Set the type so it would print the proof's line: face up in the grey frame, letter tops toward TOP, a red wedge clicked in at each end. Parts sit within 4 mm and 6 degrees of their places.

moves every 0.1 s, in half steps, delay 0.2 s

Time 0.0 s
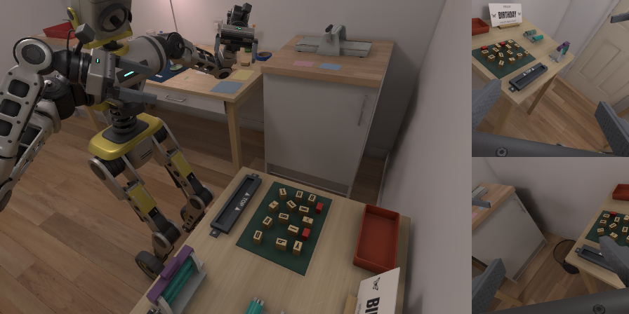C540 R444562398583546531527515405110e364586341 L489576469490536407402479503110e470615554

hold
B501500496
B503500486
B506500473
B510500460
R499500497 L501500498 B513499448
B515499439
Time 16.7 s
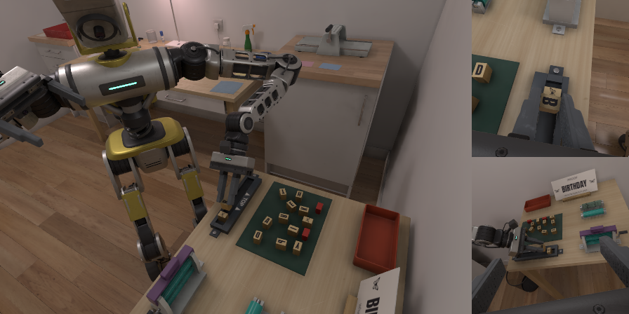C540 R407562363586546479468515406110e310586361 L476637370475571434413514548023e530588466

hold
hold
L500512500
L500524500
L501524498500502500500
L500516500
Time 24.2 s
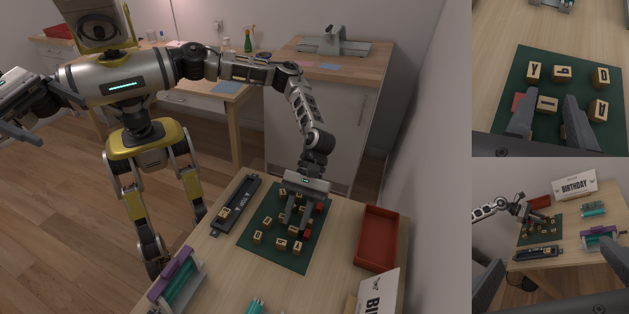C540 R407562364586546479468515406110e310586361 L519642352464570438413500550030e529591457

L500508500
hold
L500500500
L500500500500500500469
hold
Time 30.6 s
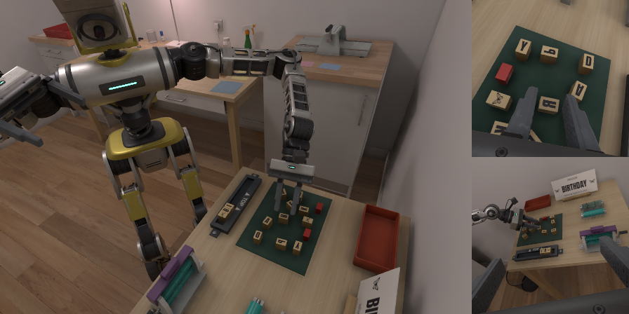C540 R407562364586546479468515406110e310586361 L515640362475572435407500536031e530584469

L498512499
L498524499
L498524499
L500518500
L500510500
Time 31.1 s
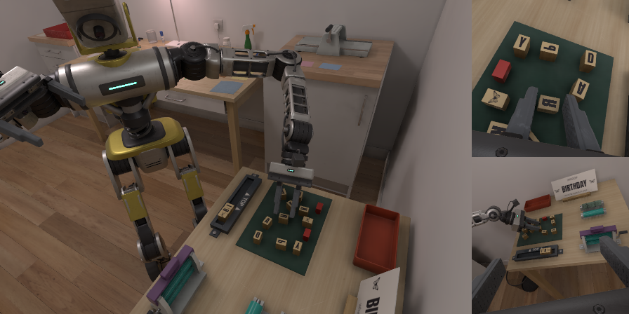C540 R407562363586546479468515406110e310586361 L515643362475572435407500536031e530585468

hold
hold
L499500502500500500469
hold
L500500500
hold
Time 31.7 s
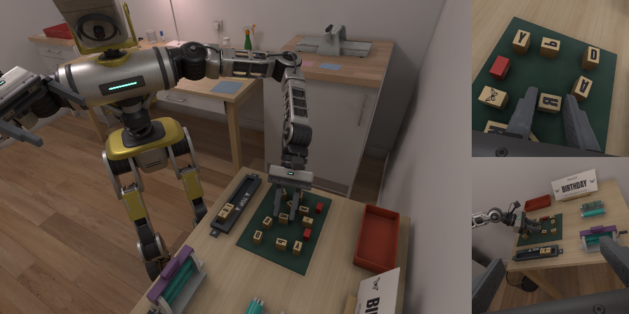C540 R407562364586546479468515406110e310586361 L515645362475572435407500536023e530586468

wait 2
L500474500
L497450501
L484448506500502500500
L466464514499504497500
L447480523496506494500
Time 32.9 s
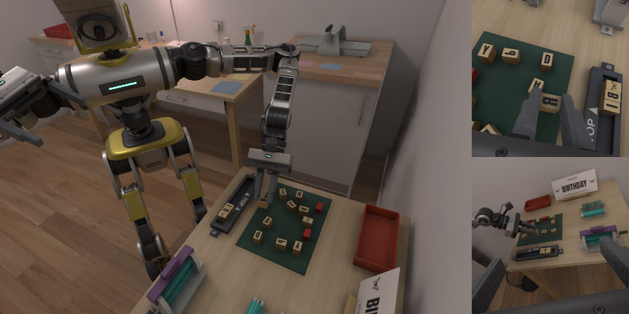C540 R407562363586546479468515406110e310586361 L497634370475572435410508542023e530581475

L438512528496508494500
L455518518497506497500
L476512509
hold
hold
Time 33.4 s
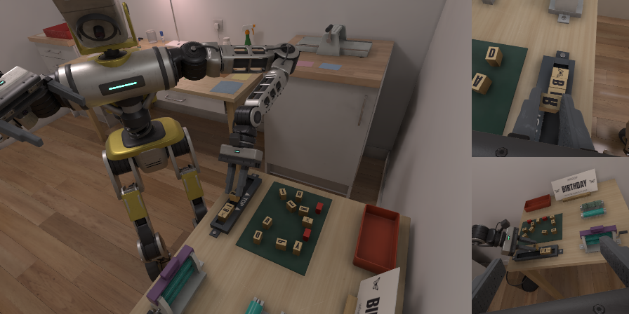C540 R407562363586546479468515406110e310586361 L481637377475571434414514548023e530583475

hold
hold
L501514498e502496494
L501524498e501502492
L501522498
L500516500
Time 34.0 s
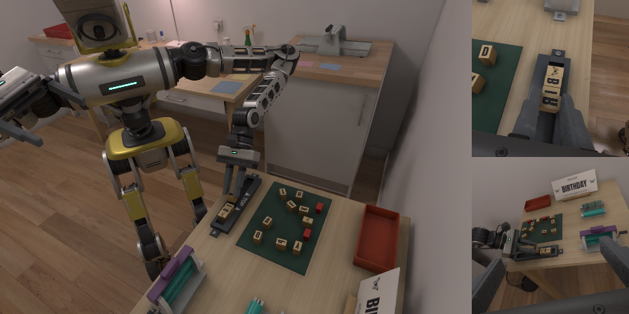C540 R407562364586546479468515406110e310586361 L481639377475571434414514548023e530583474

L497508501
L495506502502500501500
L497506501506500511500
L503508497511500520500
L502510494510500517500
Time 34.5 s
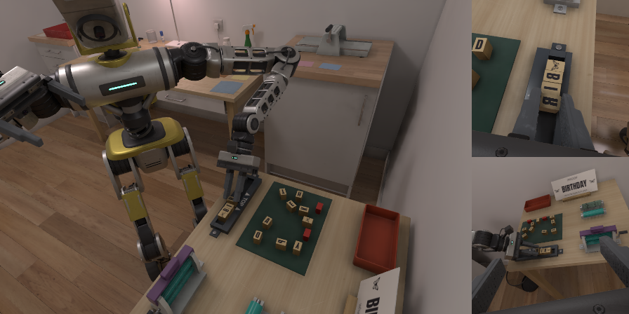C540 R407562364586546479468515406110e310586361 L480642377474572435413512548023e530584473

L501510494505500509500
hold
hold
hold
L500500500500500500510
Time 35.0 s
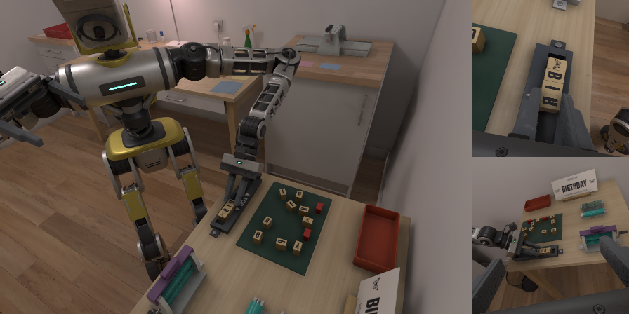C540 R407562364586546479468515406110e310586361 L481644376466572439413500549023e530584472

L500500500500500500508
hold
hold
L500492500
L500476500
L510466502500506500500
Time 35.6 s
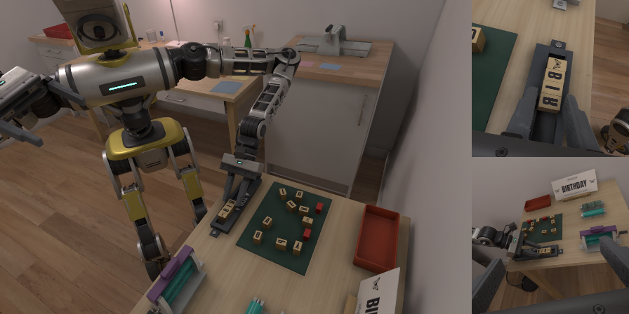C540 R407562364586546479468515406110e310586361 L481644376466572439413500549031e530584472

L526466505502520501500
L543472507502532501500
L552484511501540498500
L554492512501544498500
L564496514500552500500
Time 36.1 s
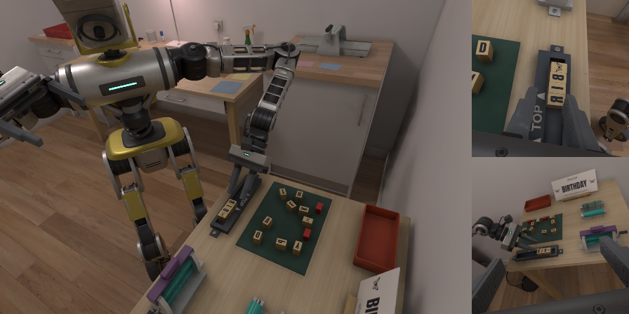C540 R407562364586546479468515406110e310586361 L489636378455573449425500566031e530580475

L576498515500562500500
L584502518500568500500
L585504519501568498500
L573512518501558498500
L553524514499544497500e496512438
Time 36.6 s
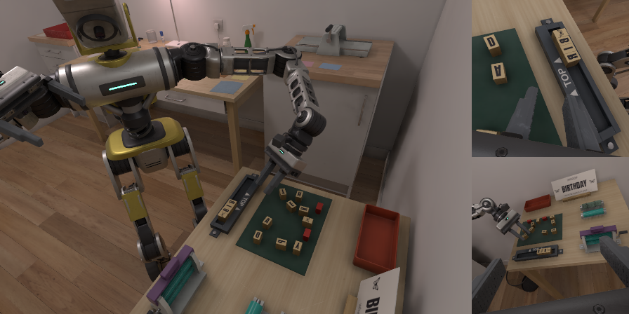C540 R407562364586546479468515406110e310586361 L507636382436573476465500594031e531584463

L531524509499526497500e497504462
L514514504501510498500
hold
hold
L500502500
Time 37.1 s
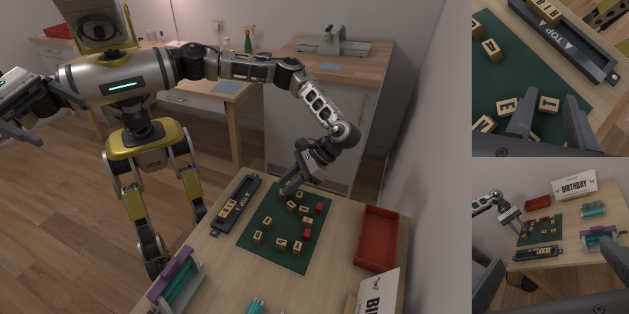C540 R407562364586546479468515406110e310586361 L518640384433574494492500600031e530586454

L499512502501502498500
L498524504
L499526502
L500518500
L500510500
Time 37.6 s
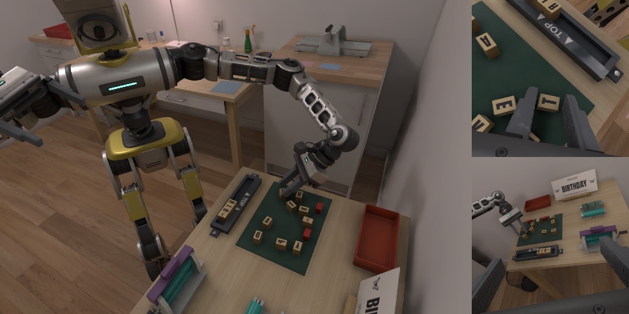C540 R407562364586546479468515406110e310586361 L517644385433574496493500600031e530587454

L500504500
L500500500
L500498500500500500469
hold
L500500500
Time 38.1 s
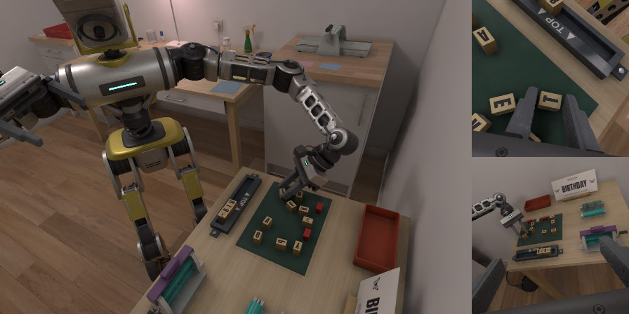C540 R407562364586546479468515406110e310586361 L517645385433574495493500600023e530588454

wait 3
L500474500
L496450498500498500500
L484448497498488499500
L467464497496474500500
L447480492494454499500
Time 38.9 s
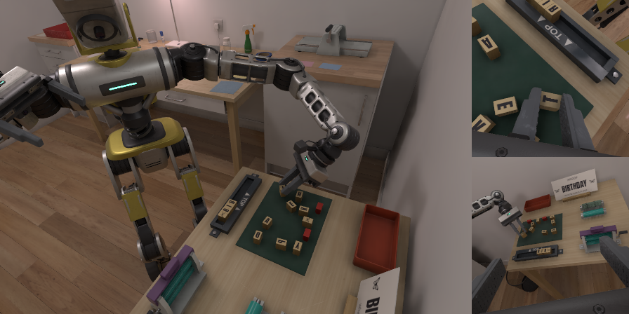C540 R407562363586546479468515406110e310586361 L517638385434575494491500600023e530585457

L430492492493440497500
L421498492491434496500
L421500492491434496500
L431502492493442495500
L444502494495454496500
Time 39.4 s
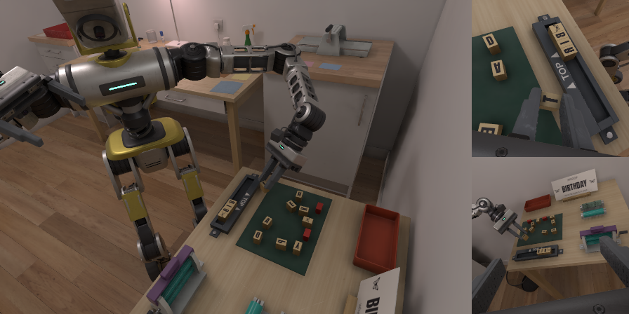C540 R407562364586546479468515406110e310586361 L500635383448575460446507584023e530579478

L450502494494460498500
L454508496496462498500
L460516496497466497500
L476514496499476497500
L490506498
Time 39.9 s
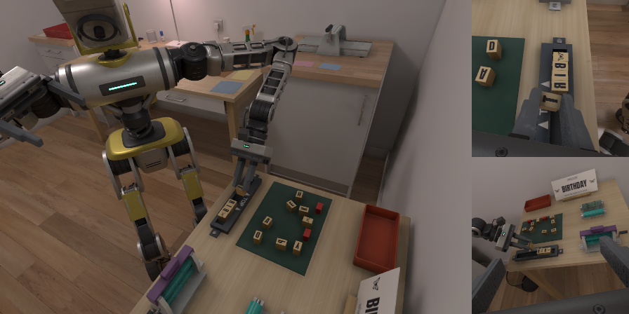C540 R407562364586546479468515406110e310586361 L485636381471574439417513555023e529580479

hold
hold
L500512500
L500524500
L500524500
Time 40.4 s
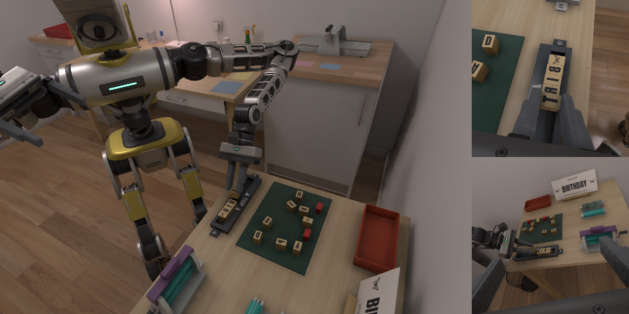C540 R407562364586546479468515406110e310586361 L483637381476574437414514549023e530581478

L500516500
L497508501
L497504503499500502500
L499506502506500511500
L503510499513500521500
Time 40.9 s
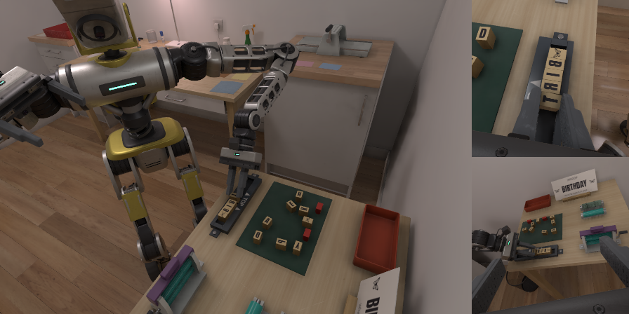C540 R407562364586546479468515406110e310586361 L482642381476574437414514549023e530582477

L501510494510500517500
L500510496502500510500
L501506498501500503500
L501502498
hold
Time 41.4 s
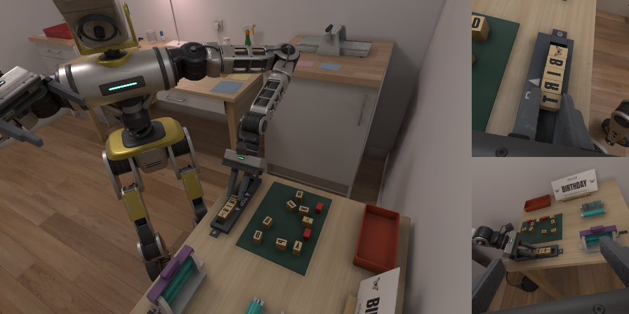C540 R407562364586546479468515406110e310586361 L483644380467574442413500549023e530583476

hold
L500500500500500500510
L500500500500500500508
hold
hold
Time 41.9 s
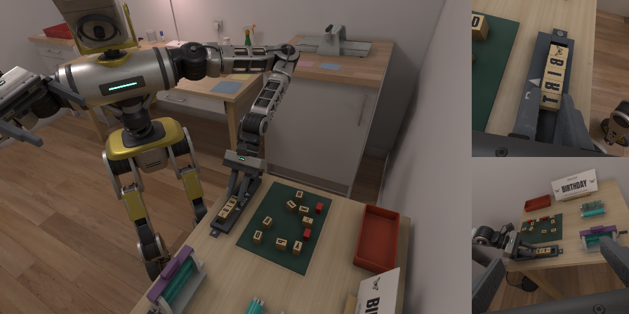C540 R407562364586546479468515406110e310586361 L483644380467575442413500549033e530583475

L500498500
L500484500
L504468500500502500500
L518464499501514498500
L535470500503530497500
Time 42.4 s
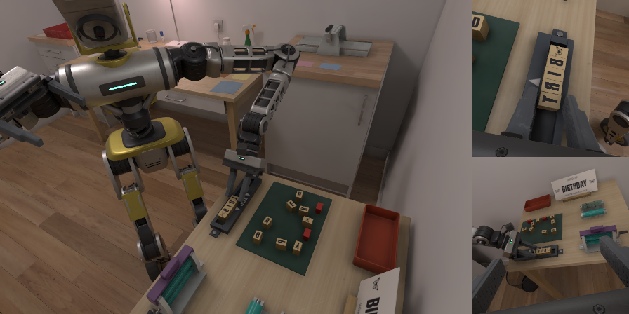C540 R407562363586546479468515406110e310586361 L483642380467574442413500549031e530582476

L548480499503544497500
L555490499503552497500e505496478
L559494499503558497500
L572496500504570495500
L582498502503578493500
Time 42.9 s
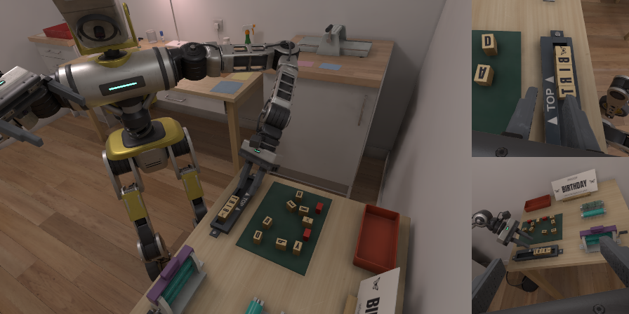C540 R407562364586546479468515406110e310586361 L494636380452577459435500576031e531580472

L587500505501582492500
L588504503501582492500
L588508503501580492500
L584512503500574489500
L566522504499558491500
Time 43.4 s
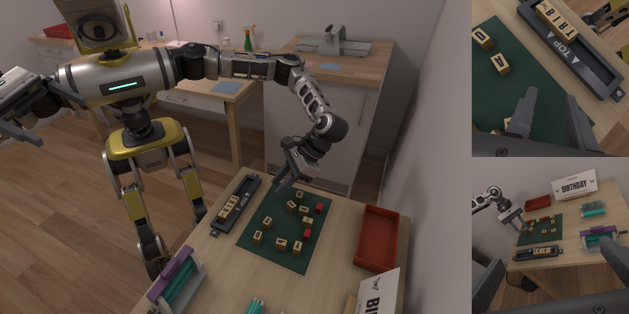C540 R407562364586546478468515406110e310586361 L517636381441581500502501600031e529584447

L544526504501540494500
L523518503500520496500
L508508501
hold
L500502500501500498500
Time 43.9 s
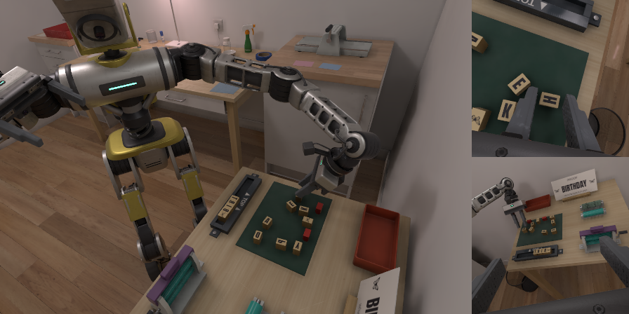C540 R407562363586546479468515406110e310586361 L529640381449584521539501592031e525585434

L500504500
L502516501500502500500
L502524501
L500524500
L500516500
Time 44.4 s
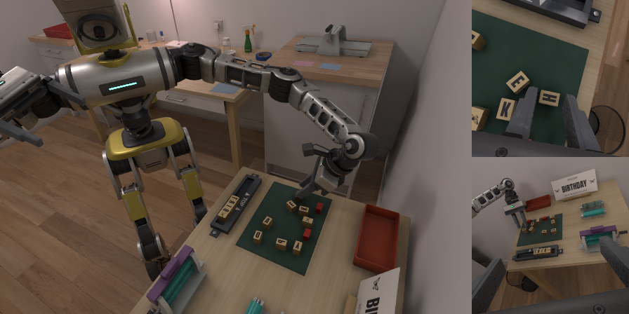C540 R407562364586546479468515406110e310586361 L530642381450584522540500592031e524586433

L500508500
hold
hold
L500500500501500498469
hold
